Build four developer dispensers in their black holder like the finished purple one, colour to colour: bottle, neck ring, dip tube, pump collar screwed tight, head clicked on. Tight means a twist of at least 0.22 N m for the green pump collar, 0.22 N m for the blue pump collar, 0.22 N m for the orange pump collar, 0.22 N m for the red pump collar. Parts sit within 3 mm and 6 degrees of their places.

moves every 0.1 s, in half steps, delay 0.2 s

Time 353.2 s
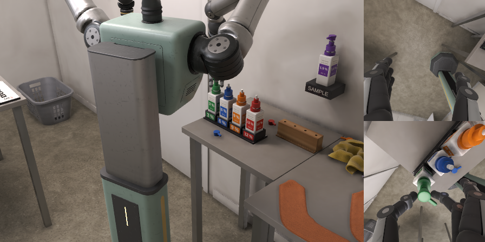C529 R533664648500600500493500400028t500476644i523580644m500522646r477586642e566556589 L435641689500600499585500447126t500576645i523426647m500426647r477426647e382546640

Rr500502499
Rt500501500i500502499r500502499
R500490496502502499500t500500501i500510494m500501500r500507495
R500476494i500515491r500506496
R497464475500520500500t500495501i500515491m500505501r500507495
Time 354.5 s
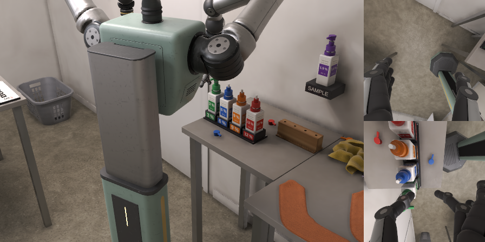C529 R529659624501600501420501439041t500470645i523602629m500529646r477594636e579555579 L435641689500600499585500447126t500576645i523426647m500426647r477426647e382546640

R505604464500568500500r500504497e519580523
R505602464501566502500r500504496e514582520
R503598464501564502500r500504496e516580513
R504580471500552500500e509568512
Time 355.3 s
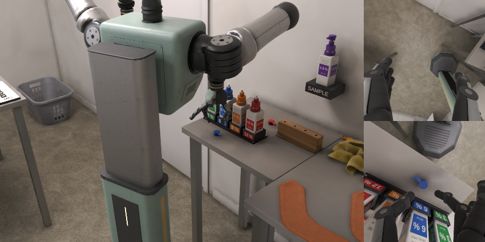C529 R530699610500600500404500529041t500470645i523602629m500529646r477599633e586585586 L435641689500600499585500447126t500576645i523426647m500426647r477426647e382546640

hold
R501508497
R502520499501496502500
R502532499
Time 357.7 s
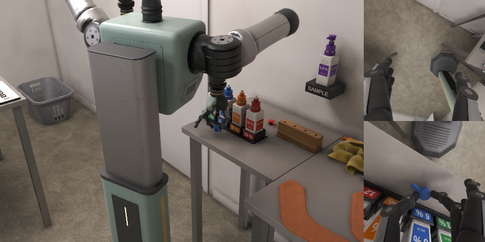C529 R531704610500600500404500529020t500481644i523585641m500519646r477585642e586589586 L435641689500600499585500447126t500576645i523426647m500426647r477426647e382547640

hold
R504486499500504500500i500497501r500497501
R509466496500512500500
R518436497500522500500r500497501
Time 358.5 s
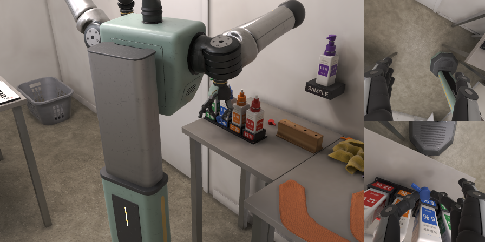C529 R534690610500600500410500543020t500481644i523577645m500519646r477579644e590580580 L435641689500600499585500447126t500576645i523426647m500426647r477426647e382547640

R523394515498562501500
R530414538497574499500
R539436562497584499500e488470496
R534460577498584501500e473468515
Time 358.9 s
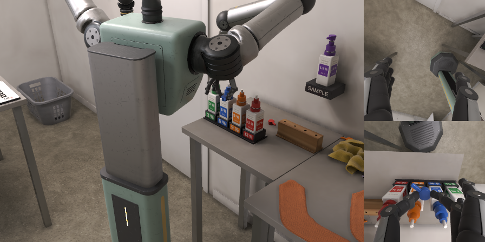C529 R539667612500600501434499575020t500481644i523577645m500519646r477579645e593566570 L434641689500600499585500447126t500576645i523426647m500426647r477426647e382547640

R523480577500578500500e468484529
R505494558502556499500e474502533
R494502534502536499500
R492502514502516499500
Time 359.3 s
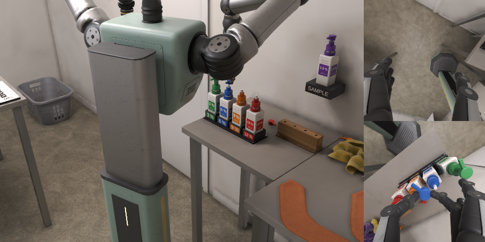C529 R546657628500600499490500599020t500481644i523577645m500519646r477579645e588560572 L435641689500600499585500447126t500576645i523426647m500426647r477426647e382547640

R497500503500506500500
hold
R501500497502500499500
hold
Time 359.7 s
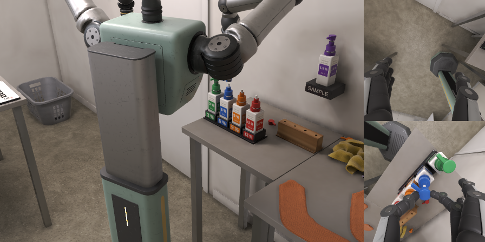C529 R545658633500600500507500600020t500481644i523577645m500519646r477579645e586561576 L435641689500600499585500447126t500576645i523426647m500426647r477426647e382546640

hold
R499506496
R499514496
R500516496
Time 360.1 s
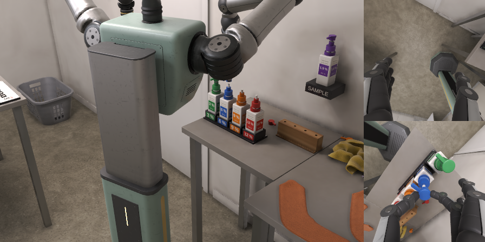C529 R545658633500600500507500600020t500481644i523577645m500519646r477579645e586562576 L435641689500600499585500447126t500576645i523426647m500426647r477426647e382547640

R500516496
R500514496
R501512497
hold
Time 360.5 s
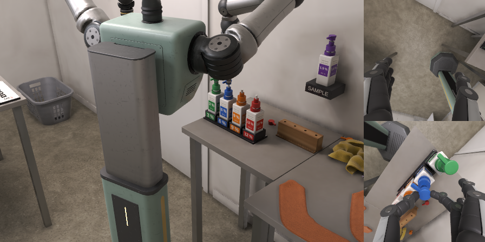C529 R545661633500600500507500600020t500481644i523577645m500519646r477579645e586564577 L435641689500600499585500447126t500576645i523426647m500426647r477426647e382546640

hold
R503510497
hold
Rt500516494i500501500m500473488
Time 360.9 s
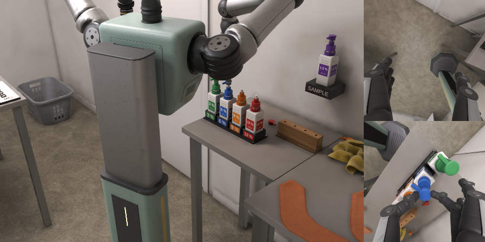C529 R545662633500600501507499600020t500481644i523577645m500519646r477579645e586564577 L434641689500600499585500447126t500576645i523426647m500426647r477426647e382546640

R501514497t500521491m500467483
R503520497m500466482
R503526497t500522490m500467483
R503528497t500523490i500499500m500468484
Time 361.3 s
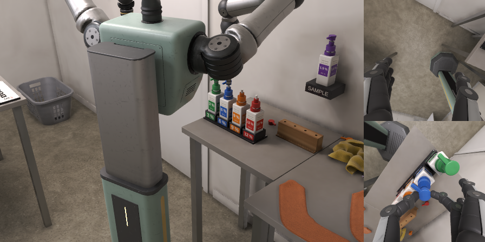C529 R545662633500600501507499600020t500481644i523578645m500519646r477579645e586564577 L434641689500600499585500447126t500576645i523426647m500426647r477426647e382546640

R505526496498500501500
hold
R503520497
hold
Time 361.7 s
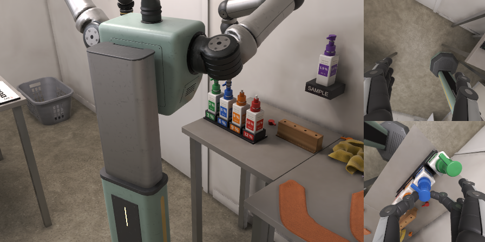C529 R545664633500600501507499600020t500481644i523577645m500518645r477579645e587566578 L434641689500600499585500447126t500576645i523426647m500426647r477426647e382546640

Rt500518493m500475490
R503516497t500506498m500491497
R503512497t500499500m500499500
R503506497m500500501
R503502497t500499500m500500501
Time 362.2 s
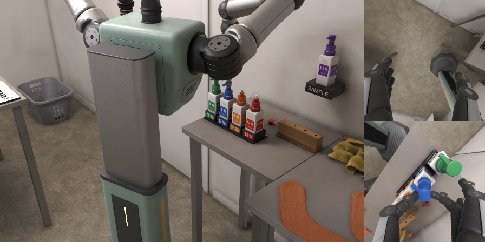C529 R545664633500600500507500600021t500480644i523577645m500519645r477579645e587566578 L434641689500600499585500447126t500576645i523426647m500426647r477426647e382546641

R500500496m500501500
Rt500498500m500501499
Rt500498500m500502499
Rt500498500
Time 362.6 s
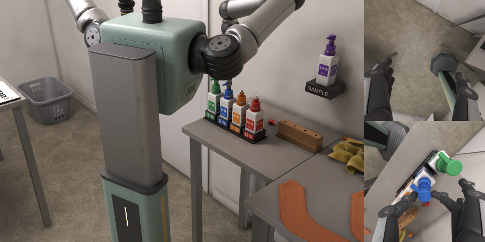C529 R545664633500600500507500600026t500478644i523577645m500521646r477579645e587566578 L435641689500600499585500447126t500576645i523426647m500426647r477426647e382547640

hold
Rt500498500i500512494m500501501r500512494
R501496497i500514492m500501501r500514492
R501484497t500498500i500517490m500502501r500516490
R508472493500498500500t500497501i500515490m500503501r500513491e496480491
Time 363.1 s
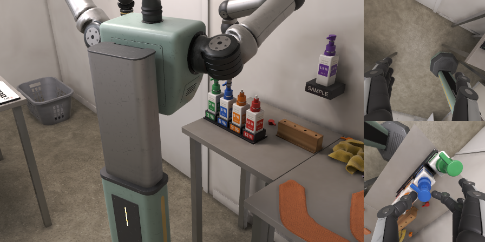C529 R545664633500600500507500600030t500476644i523579644m500523645r477581644e587566578 L435641689500600499585500447126t500576645i523426647m500426647r477426647e382546640

R534472478500490496500t500494501i500512492m500506501r500510492e507474474
R564480460501480491500t500491500m500509500r500507495e524478456
R581490443502466493500t500489500i500503497m500511500e540488437
R586500435500454496500t500488500m500511500r500503497e550496423
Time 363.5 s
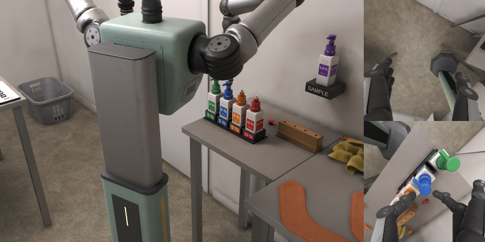C529 R548660632501600500504500600036t500473645i523600632m500526647r477600632e587562574 L434641689500600499585500447126t500576645i523426647m500426647r477426647e382547640

R589506429499448498500i500503497m500508500e549500415
R585504431501448497500i500503497e543504413
R584504429501448497500i500503497e539508408
R584506429500450496500
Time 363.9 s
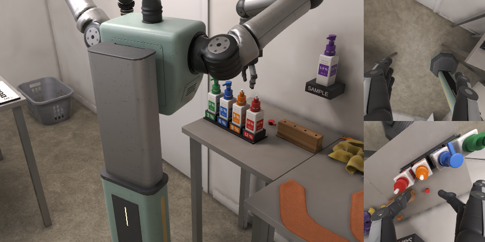C529 R566659618505600502472500596059t500461645i523600632m500538647r477602630e597560557 L435641689500600499585500447126t500576645i523426647m500426647r477426647e382546640

R587510430501454497500i500503498
R590516433501460497500
R587522436501468497500i500503497e519532416
R588526438500474496500e515534421
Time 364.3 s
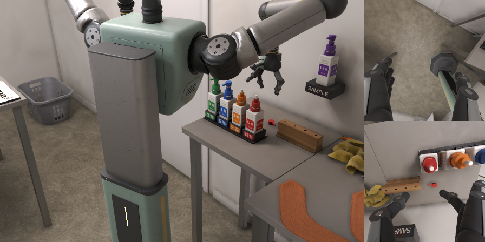C529 R585661604505600505439499579063t500459645i523600632m500540647r477603629e606564535 L434641689500600499585500447126t500576645i523426647m500426647r477426647e382547640

R587530443502482495500e515550421
R586534445503488497500e511560429
R585540448501492497500e507556440
R586544452501496497500e503554452
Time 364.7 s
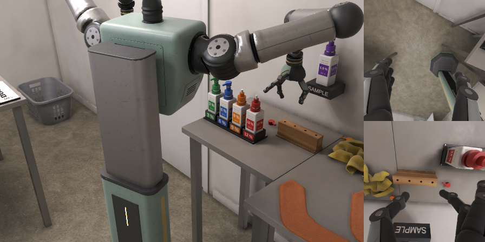C529 R604667590506600507425500566063t500459645i523602629m500540647r477603629e610573516 L435641689500600499585500447126t500576645i523426647m500426647r477426647e382546640

R587546460503498497500e502554465
R587548471503498497500e502540482
R590552483502498495500e504530499
R590556493502498495500e507530519
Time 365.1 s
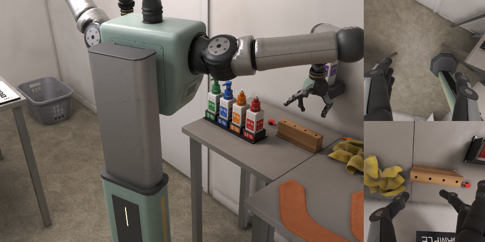C529 R624676580506599509422499563063t500459645i523602629m500540647r477603629e610586504 L435641689500600499585500447126t500576645i523426647m500426647r477426647e382547640

R586556507503496497500e510526537
R583556520503496497500e511516556
R577554528503496497500
R570550531503496497500
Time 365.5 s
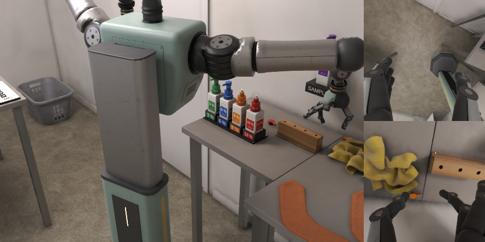C529 R644689578508599511421500561063t500459645i523603629m500540647r477603629e612592507 L435641689500600499585500447126t500576645i523426647m500426647r477426647e382546640

R550536524
R529522514
R511508506502498499500
hold
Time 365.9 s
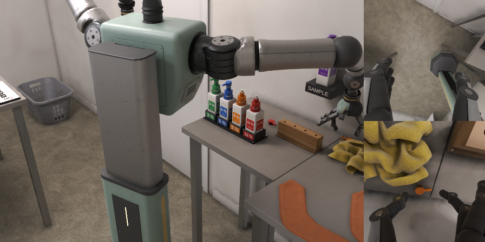C529 R659700584509599512419500559063t500459645i523603629m500540647r477603629e613596520 L435641689500600499585500447126t500576645i523426647m500426647r477426647e382547640

hold
hold
hold
hold
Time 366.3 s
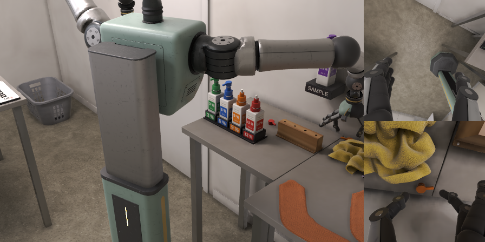C529 R661701585509599513419500558063t500459645i523603629m500540647r477603629e614596522 L435641689500600499585500447126t500576645i523426647m500426647r477426647e382547640

hold
R496496500
hold
hold
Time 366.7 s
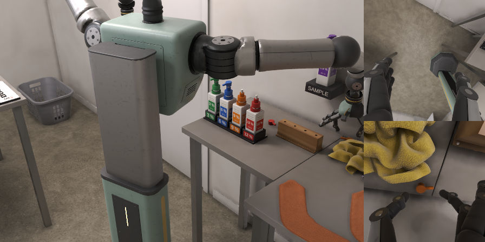C529 R661701585509599513419500558063t500459645i523603629m500540647r477603629e614596522 L435641689500600499585500447126t500576645i523426647m500426647r477426647e382547640

hold
R501508504
R505518507
R506532510
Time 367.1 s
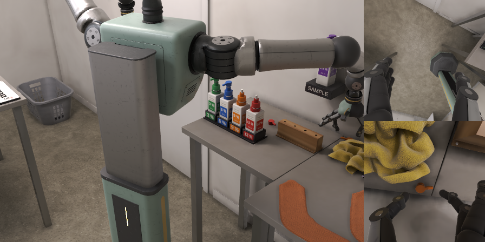C529 R661701585509599513419500558063t500459645i523603629m500540647r477603629e614596522 L435641689500600499585500447126t500576645i523426647m500426647r477426647e382547640

R507540512499498498500t500502500m500498500
R503534507t500505500m500495500
R500520500t500509500m500491500
R497508497t500511500m500489500
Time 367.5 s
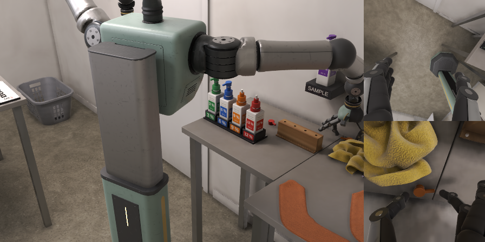C529 R662709588509599512418500558062t500459645i523603629m500539647r477603629e613600528 L435641689500600499585500447126t500576645i523426647m500426647r477426647e382547640

Rt500512500m500488500
Rt500512500m500488500
Rt500502499i500499501m500495499r500499501
Rt500505498i500495504m500488497r500495504
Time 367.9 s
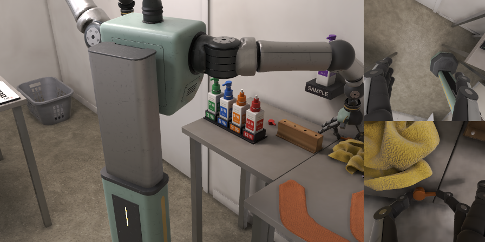C529 R662711587509599512418500558045t500468646i523603629m500531647r477603629e613601529 L435641689500600499585500447126t500576645i523426647m500426647r477426647e382547640

Rt500509497i500494505m500482494r500494505
Rt500511497i500494505r500494505
R499498498t500513497i500494505m500482495r500494505
Ri500494505r500494505
R497496499i500493505r500493505
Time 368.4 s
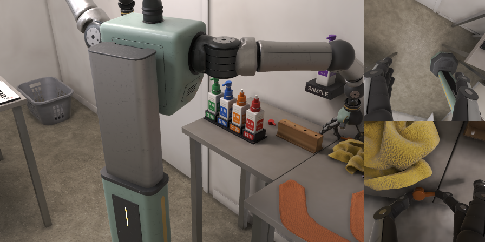C529 R662711588509599512418500558044t500467645i523597633m500529646r477597633e613601529 L435641689500600499585500447126t500576645i523426647m500426647r477426647e382547640

R497488499i500493504r500493504
R499478498i500494504r500493504
R495464491i500493504r500493504
R488456485i500493504r500493504
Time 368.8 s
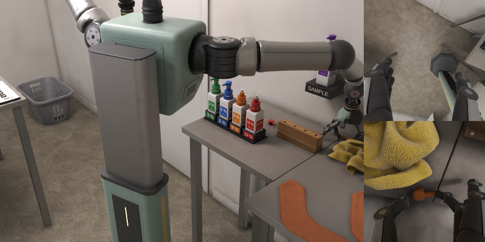C529 R662710588509599512418501558044t500468645i523589639m500529646r477590639e613601529 L435641689500600499585500447126t500576645i523426647m500426647r477426647e382547640

R487462483i500496502r500494503
R491474487i500497501
R493486492i500497501r500497501
Ri500497501r500497501
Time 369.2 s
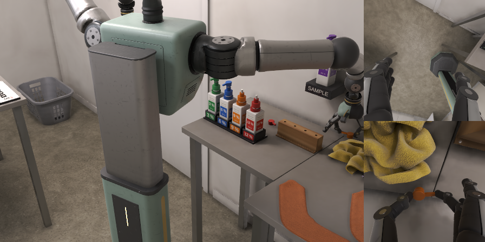C529 R661703585510599513418501558044t500468645i523582643m500529646r477582643e614597523 L435641689500600499585500447126t500576645i523426647m500426647r477426647e382547640

Ri500497501
hold
R499496496
R496486489500498500500
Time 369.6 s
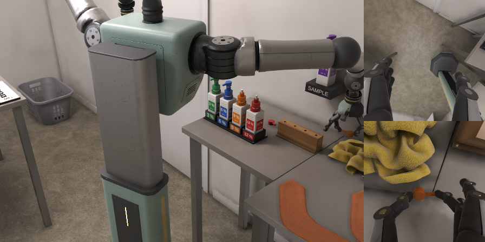C529 R660701585509599512418500558044t500468645i523579644m500529646r477578645e614597521 L435641689500600499585500447126t500576645i523426647m500426647r477426647e382547640

R490472478500496500500
R481450462500492500500
R472432449502488499500
R451430444500482500500
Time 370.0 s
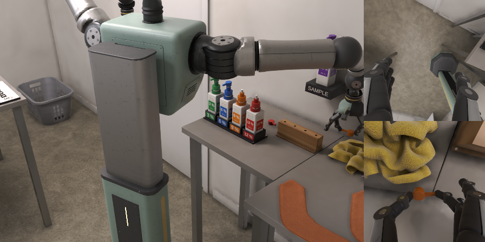C529 R659698582509599512417500556044t500468645i523578645m500529646r477578645e613595518 L435641689500600499585500447126t500576645i523426647m500426647r477426647e382547640

R430440446500474500500
R411464459501468502500
R397486471499464503500
R391506484498462501500
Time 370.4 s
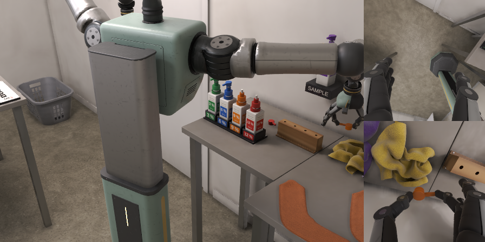C529 R649684571508599514410501544044t500468645i523578645m500529646r477578645e610594498 L435641689500600499585500447126t500576645i523426647m500426647r477426647e382547640

R395522493498464501500
R397538499498466501500
R397550505501466502500
R404556511501468502500
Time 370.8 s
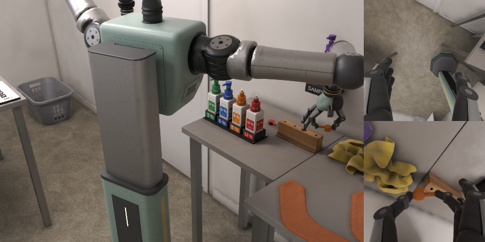C529 R627685567503599515402501518044t500468645i523578645m500529646r477578645e606597488 L435641689500600499585500447126t500576645i523426647m500426647r477426647e382547640

R406558513501470502500
R411554513501472502500
R418550510500474500500
R436538507500480500500
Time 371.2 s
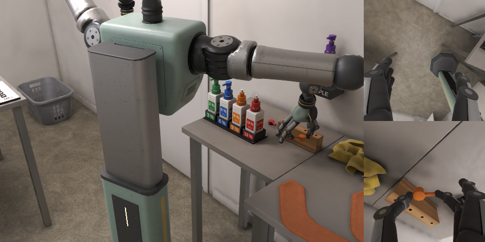C529 R605697570499599515400500493044t500468645i523578645m500529646r477578645e607599490 L435641689500600499585500447126t500576645i523426647m500426647r477426647e382546640

R461522504501488502500
R484510502503494501500
R493502498
R499498498500500500500
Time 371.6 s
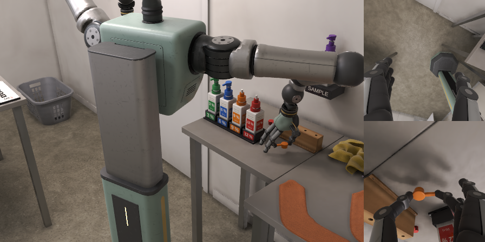C529 R592706572497599515402500478044t500468645i523578645m500529646r477578645e610600498 L435641689500600499585500447126t500576645i523426647m500426647r477426647e382546640

hold
hold
hold
hold
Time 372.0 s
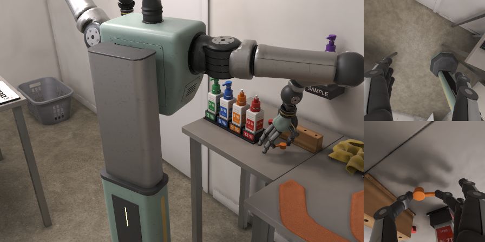C529 R591706572496599515403500477044t500468645i523578645m500529646r477578645e610600498 L435641689500600499585500447126t500576645i523426647m500426647r477426647e382547640

R499510498t500511498m500486497
R497522499t500510498m500488497
R497524499t500508498m500489498
R499518498t500506499m500492499
